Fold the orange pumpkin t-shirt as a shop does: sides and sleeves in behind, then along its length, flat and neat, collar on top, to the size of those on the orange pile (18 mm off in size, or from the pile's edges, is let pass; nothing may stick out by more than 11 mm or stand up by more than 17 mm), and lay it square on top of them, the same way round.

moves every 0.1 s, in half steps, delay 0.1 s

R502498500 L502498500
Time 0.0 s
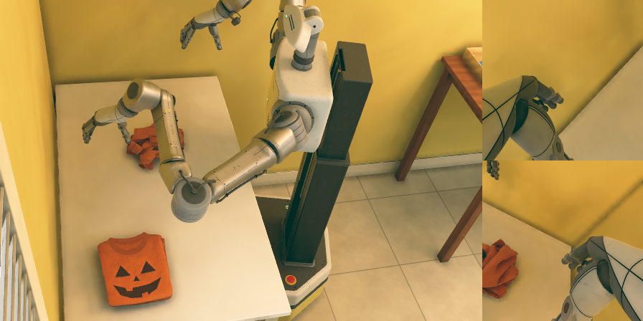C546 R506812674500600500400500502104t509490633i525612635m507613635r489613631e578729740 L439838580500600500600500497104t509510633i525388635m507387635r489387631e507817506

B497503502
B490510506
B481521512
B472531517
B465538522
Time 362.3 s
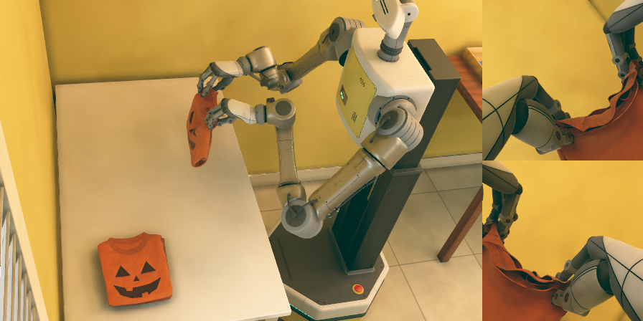C546 R511828631440575472433433468002t516537635i526555636m502555637r489548631e593866709 L518827596433574500574567499002t516462635i526447636m510443638r489448632e591847520

R502500498t505541480 L502500498500500498500t506458479
R500504496504496494500t505541480 L504504496500498492500t506458479
R498510492509494486500t505541480 L504510494501498486500t506458479
R494518488513490478500t505541480 L504520490501496476500t506458479
R493526482515488473500t505541480 L502526488501494468500t506458479
R491530482515486471500t505541480 L503530486501494466500t506458479
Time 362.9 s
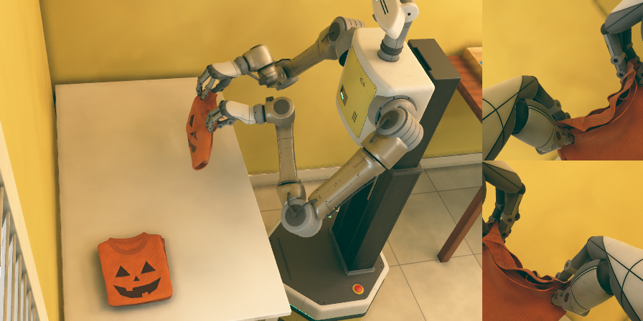C546 R510831630448581473428441462002t516537635i526555636m502555637r489548631e587862710 L519830595441581500581559500002t516462635i526447636m510443638r489448632e590848521

R489530480517486471500t505541480 L501532486501494466500t506458479e490494512
R487532477519488471500t505541480 L499534484501492466500t506457479e488494512
R483534475519490471500t505541480 L497534484501490466500t506457479
R479534475519490471500t505541480 L493536482503490464500t506457479
R477534477519490473500t505541480 L489536482503490466500t506457479
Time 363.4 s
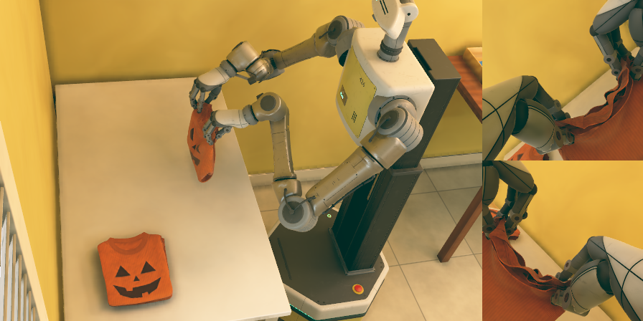C546 R507841625474595483421469446002t516537635i526555636m502555637r489548631e572853710 L519841591469595498595531507002t516462635i526447635m510443638r489448632e588847525

R473536477517492477500t505541480 L485536481501492472500t506457479
R469534477513494482500t505540480 L479534483501494478500t506457479
R463532476511496486500t505540480 L471534481503496482500t506457479
R459532476511496486500t505540480 L463534480503496484500t506457479
R457530478510496488500t505540480 L457530478503496486500t506457479
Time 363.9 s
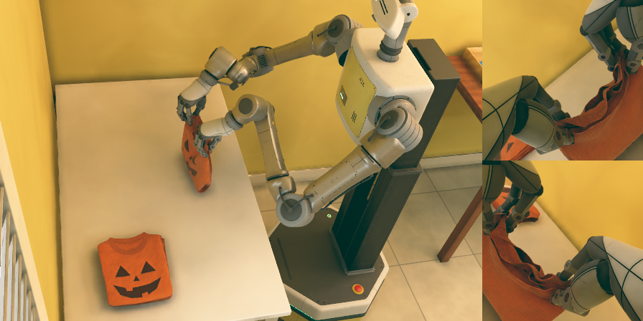C546 R500851619495600496421493438001t516538635i526555636m502555637r489548631e561846703 L515851587494600499599506514002t516463635i526447635m510443638r489448632e586847528

R459526480508498490500t505540480 L457526480502498488500t506457479
R467518485506498494500t505540480 L465518485502498490500t506457479e484482499
R476510489504500496500t505540480 L476510491500498494500t506457479
R490504496502500498500t505540480 L490504496t506457479
Rt505540480 Lt506457479
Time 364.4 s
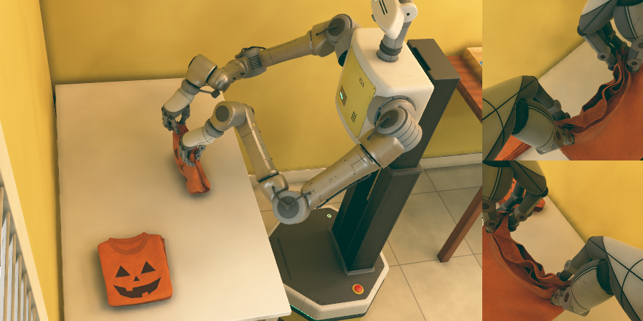C546 R490858615504600503423505437001t516538635i526555636m502555636r489548631e554841696 L505858583505600501598495517002t516463635i526447635m510443638r489448632e583844529

Rt505540480 Lt506457479
Rt505540480 Lt506457479
Rt505540480 L502498498t506457479
Rt505540480 Lt506457479
R500498500t505540480 Lt506457479
Rt505540480 L502500500t506457479
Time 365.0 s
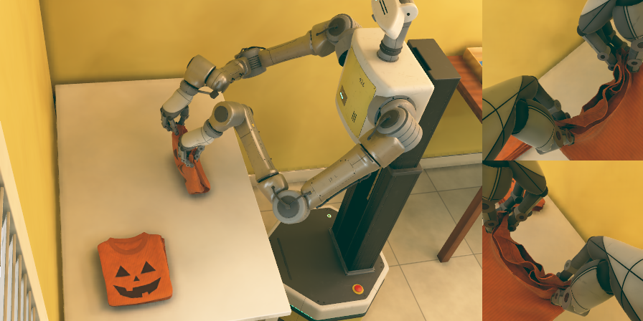C546 R490858615504600503423505437001t516538635i526555636m502555636r489548631e554841695 L504858582505600501598495517002t516463635i526447635m510443638r489448632e583844529

Rt505540480 Lt506457479
R502498500t505540480 Lt506457479
Rt505540480 Lt506457479
Rt505540480 Lt506457479
Rt505540480 Lt506457479
Rt505540480 Lt506457479
Rt505540480 Lt506457479
Rt505540480 Lt506457479
Rt505540480 Lt506457479
Rt505540480 Lt506457479
Rt505540480 Lt506457479
Rt505540480 Lt506457479
Rt505540480 Lt506457479
Rt505540480 Lt506457479
Rt505540480 Lt506457479
Rt505540480 Lt506457479
Rt505540480 Lt506457479
Rt505540480 Lt506457479
Rt505540480 Lt506457479
R500502498t505540480 L500500498t506457479
R492510494502500498500t505540480 L490508494500500496500t506457479
